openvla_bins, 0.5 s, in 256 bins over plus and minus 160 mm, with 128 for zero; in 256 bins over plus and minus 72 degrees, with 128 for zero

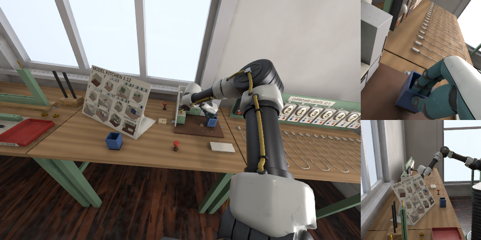R 180 -22 749, 7 66 75, 100 1 -10, 0, tips 15 38 124, 24 53 125, 7 54 125, -10 43 56, -22 41 51. Base. Head -45 30. Camera 503, 13 -79 -61

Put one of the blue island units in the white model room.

127 134 133 128 128 128 0 128 128 128 128 128 128 128 128 128 128 128 128 128 128 128 128 128 128 128 128
